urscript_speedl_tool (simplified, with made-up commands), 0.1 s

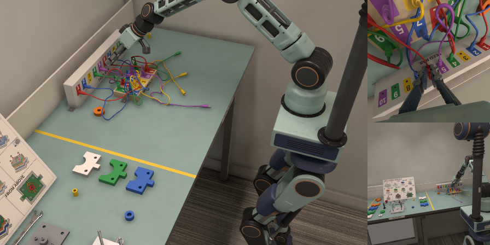R -299 920 1369, -65 76 4, -34 -25 -90, 10. Base. Camera 1928, 0 68 74, 100 0 0

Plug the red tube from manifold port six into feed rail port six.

speedl(in_tool([0.003, -0.002, -0.002, 0.02, 0.03, 0.00]), a=5)
rq_move(215)
set_base([0.000, 0.000, 0.00])
